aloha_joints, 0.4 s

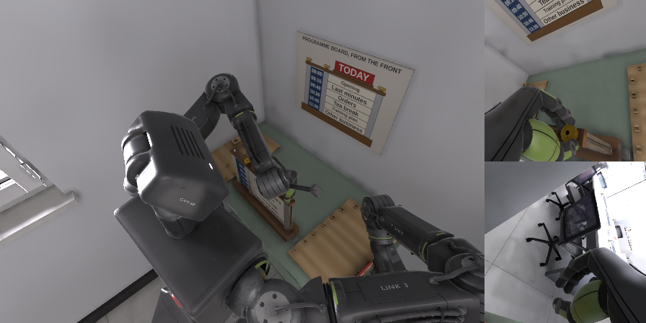R joints 102 45 -129 105 -82 104 -22, 334 -331 139, -38 5 -92, -32 -95 8, 13, tips 15 33 124, 24 61 125, 6 60 125, -10 40 66, -21 39 60. L joints 110 4 -102 124 78 -100 144, 345 -9 253, 2 -2 -100, -90 -44 -1, 18, tips 15 -29 124, 24 -61 126, 6 -64 125, -10 -43 56, -22 -42 51. Torso joints 427. Base. Camera -33 -295 939, 41 54 -73, 70 -70 -12
[1.927, 0.073, -1.781, 2.160, 1.365, -1.741, 2.518, 0.19, 0.015, -0.029, 0.124, 0.024, -0.061, 0.126, 0.006, -0.064, 0.125, -0.010, -0.043, 0.056, -0.022, -0.042, 0.051, 1.784, 0.784, -2.260, 1.835, -1.430, 1.817, -0.392, 0.13, 0.015, 0.033, 0.124, 0.024, 0.061, 0.125, 0.006, 0.060, 0.125, -0.010, 0.040, 0.066, -0.021, 0.039, 0.060, 0.427, 0.000, 0.000, 0.000]

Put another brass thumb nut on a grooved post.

[1.928, 0.124, -1.793, 2.221, 1.275, -1.673, 2.389, 0.03, 0.017, -0.043, 0.120, 0.022, -0.052, 0.123, 0.006, -0.057, 0.123, -0.010, -0.043, 0.056, -0.021, -0.041, 0.052, 1.784, 0.783, -2.260, 1.834, -1.429, 1.817, -0.391, 0.13, 0.015, 0.033, 0.124, 0.024, 0.061, 0.125, 0.006, 0.061, 0.126, -0.010, 0.040, 0.066, -0.021, 0.039, 0.060, 0.427, 0.000, 0.000, 0.000]
